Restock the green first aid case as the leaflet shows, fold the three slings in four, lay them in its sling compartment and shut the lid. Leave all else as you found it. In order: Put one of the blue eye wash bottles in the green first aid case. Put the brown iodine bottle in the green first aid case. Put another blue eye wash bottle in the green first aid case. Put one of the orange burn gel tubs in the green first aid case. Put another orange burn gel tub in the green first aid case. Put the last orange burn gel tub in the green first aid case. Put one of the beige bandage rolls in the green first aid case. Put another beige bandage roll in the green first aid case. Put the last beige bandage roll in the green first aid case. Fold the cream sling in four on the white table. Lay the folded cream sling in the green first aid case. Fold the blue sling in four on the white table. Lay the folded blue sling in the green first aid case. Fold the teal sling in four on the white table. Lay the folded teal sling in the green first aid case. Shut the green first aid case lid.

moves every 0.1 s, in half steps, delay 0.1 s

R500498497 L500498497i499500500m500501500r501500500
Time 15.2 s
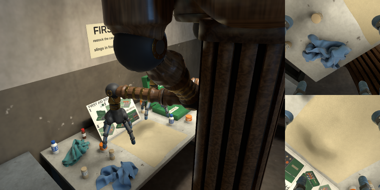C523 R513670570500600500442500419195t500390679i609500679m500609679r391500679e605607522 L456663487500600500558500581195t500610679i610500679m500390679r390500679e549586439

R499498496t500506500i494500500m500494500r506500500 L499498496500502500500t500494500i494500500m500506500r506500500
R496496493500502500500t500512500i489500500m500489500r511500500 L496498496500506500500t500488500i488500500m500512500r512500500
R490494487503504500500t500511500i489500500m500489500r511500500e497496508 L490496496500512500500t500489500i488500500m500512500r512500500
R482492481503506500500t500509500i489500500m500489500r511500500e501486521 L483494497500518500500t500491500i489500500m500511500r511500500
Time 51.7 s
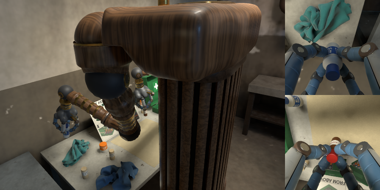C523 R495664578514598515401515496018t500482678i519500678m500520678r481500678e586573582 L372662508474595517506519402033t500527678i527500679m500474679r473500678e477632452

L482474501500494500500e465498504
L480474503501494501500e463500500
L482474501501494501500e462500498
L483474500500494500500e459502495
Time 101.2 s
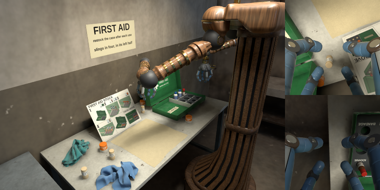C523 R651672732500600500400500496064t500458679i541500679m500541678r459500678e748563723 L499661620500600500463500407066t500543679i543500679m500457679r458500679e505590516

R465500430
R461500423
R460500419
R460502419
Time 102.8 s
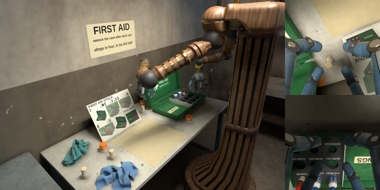C523 R617674665500600500400500496070t500455679i545500679m500545678r455500679e700609728 L499662620500600500463500407066t500543679i543500679m500457679r458500679e505590516

R461512421e421566457
R460516422e423560453
R461518423e428556450
R462520425
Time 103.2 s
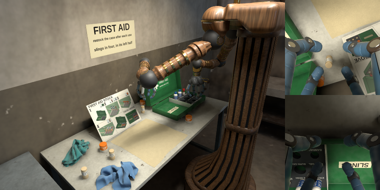C523 R608676647501600500400501496070t500455679i545500679m500545678r455500679e682623718 L499662620500600500463500407066t500543679i543500679m500457679r458500679e505590516

R464522423
R464522423
R462522425
R462520425
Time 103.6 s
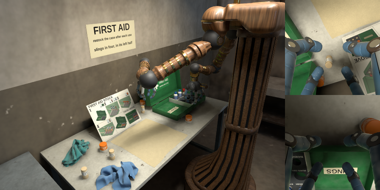C523 R600681632501600500400501496070t500455679i545500679m500545678r455500679e667634705 L499662620500600500463500407066t500543679i543500679m500457679r458500679e505590516

R462520425
R464520426
R468518433e455516449
R472516443e444498477
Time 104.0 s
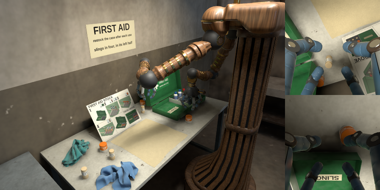C523 R591686613501600500400501496070t500455679i545500679m500545678r455500679e657643688 L499662620500600500463500407066t500543679i543500679m500457679r458500679e505590516

R479512462e451492495
R489506477e469492503
Re486494506
R500498500
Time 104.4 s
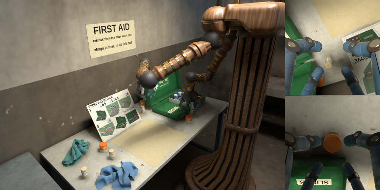C523 R586689603501600500400501496070t500455679i545500679m500545678r455500679e647643684 L499662620500600500463500407066t500543679i543500679m500457679r458500679e505590516

hold
hold
hold
hold
R503500503 L503498500
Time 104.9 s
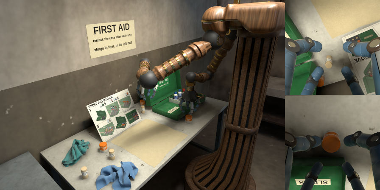C523 R586689603500600500400500496070t500455679i545500679m500545678r455500679e646642684 L499662620500600500463500407066t500543679i543500679m500457679r458500679e505590516

R504500504
hold
hold
hold
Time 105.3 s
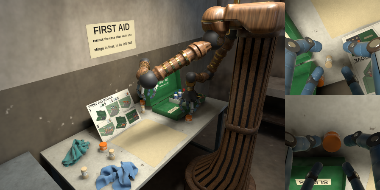C523 R586689604500600500400500496070t500455679i545500679m500545678r455500679e646642685 L499662620500600500463500407066t500543679i543500679m500457679r458500679e505590516

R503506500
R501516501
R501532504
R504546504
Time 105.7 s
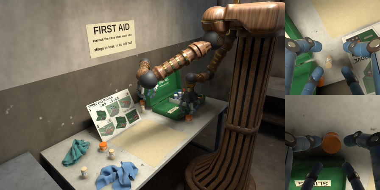C523 R586691604500600500400500496070t500455679i545500679m500545678r455500679e647642685 L499662620500600500463500407066t500543679i543500679m500457679r458500679e505590516

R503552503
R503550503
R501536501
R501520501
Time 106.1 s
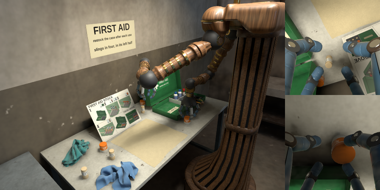C523 R586703604500600500400500496071t500455679i546499679m500546678r455500679e648642687 L499662620500600500463500407066t500543679i543500679m500457679r458500679e505590516

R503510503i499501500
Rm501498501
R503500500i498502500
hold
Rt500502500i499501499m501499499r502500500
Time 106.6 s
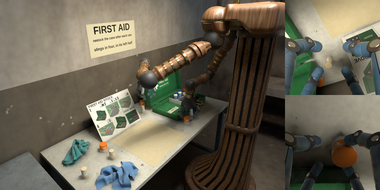C523 R586705604500600500400500496072t500455679i547499679m499546679r455500679e649642687 L499662620500600500463500407066t500543679i543500679m500457679r458500679e505590516

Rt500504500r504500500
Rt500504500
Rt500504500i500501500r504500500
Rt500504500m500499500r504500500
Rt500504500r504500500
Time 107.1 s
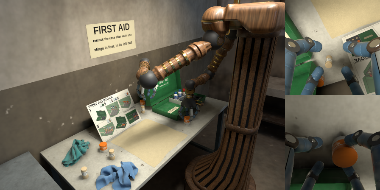C523 R586705604500600500400500496068t500459679i547499679m500547679r459500678e649642687 L499662620500600500463500407066t500543679i543500679m500457679r458500679e505590516

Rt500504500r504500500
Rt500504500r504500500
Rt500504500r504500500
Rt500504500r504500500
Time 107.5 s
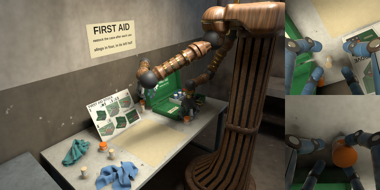C523 R586705604500600500400500496062t500465679i548500679m499547679r464500679e649642687 L499662620500600500463500407066t500543679i543500679m500457679r458500679e505590516

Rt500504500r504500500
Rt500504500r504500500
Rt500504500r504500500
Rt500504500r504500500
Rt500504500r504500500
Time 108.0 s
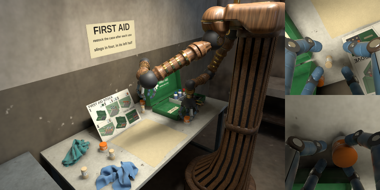C523 R586705604500600500400500496057t500471679i548500679m499547679r469500679e649642687 L499662620500600500463500407066t500543679i543500679m500457679r458500679e505590516

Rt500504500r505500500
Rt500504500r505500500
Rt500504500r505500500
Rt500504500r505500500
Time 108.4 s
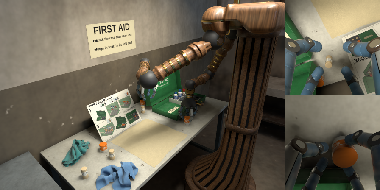C523 R586705604500600500400500496052t500476679i548500679m499547679r474500679e649642687 L499662620500600500463500407066t500543679i543500679m500457679r458500679e505590516

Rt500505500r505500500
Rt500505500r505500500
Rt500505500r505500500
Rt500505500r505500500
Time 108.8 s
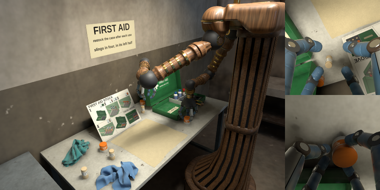C523 R586705604500600500400500496047t500480679i548500679m499547679r479500679e649642687 L499662620500600500463500407066t500543679i543500679m500457679r458500679e505590516

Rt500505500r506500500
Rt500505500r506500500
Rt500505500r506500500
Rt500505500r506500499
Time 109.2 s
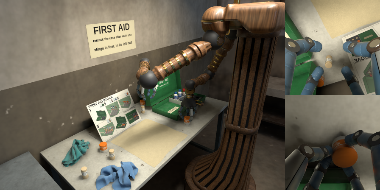C523 R586705604500600500400500496040t500487679i548500679m499547679r486500679e649642687 L499662620500600500463500407066t500543679i543500679m500457679r458500679e505590516

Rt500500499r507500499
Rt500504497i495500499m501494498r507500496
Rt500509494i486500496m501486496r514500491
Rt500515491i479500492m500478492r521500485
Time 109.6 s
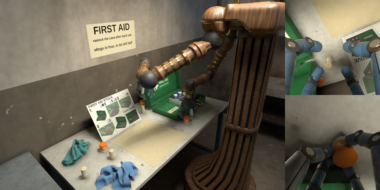C523 R586705604500600500400500496039t500488679i548500679m500547679r489500680e649642687 L499662620500600500463500407066t500543679i543500679m500457679r458500679e505590516

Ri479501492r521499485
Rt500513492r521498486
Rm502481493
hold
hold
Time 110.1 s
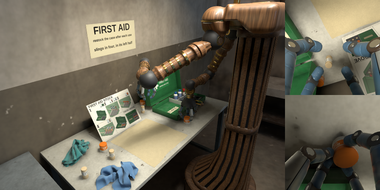C523 R586705604500600500400500496033t500492677i545499678m498544678r490502678e649642687 L499662620500600500463500407066t500543679i543500679m500457679r458500679e505590516

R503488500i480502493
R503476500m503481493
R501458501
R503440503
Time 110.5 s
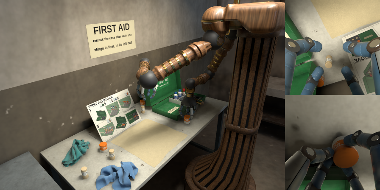C523 R586702604500600500400500496033t500492677i545499678m499544678r490502678e648642687 L499662620500600500463500407066t500543679i543500679m500457679r458500679e505590516

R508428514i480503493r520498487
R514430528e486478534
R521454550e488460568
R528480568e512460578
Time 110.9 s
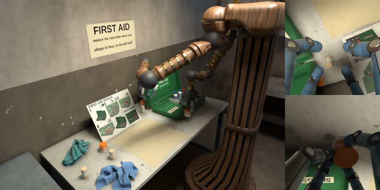C523 R587687609500600500400500496033t500492677i545499678m499544678r490502678e647639690 L499661620500600500463500407066t500543679i543500679m500457679r458500679e505590516

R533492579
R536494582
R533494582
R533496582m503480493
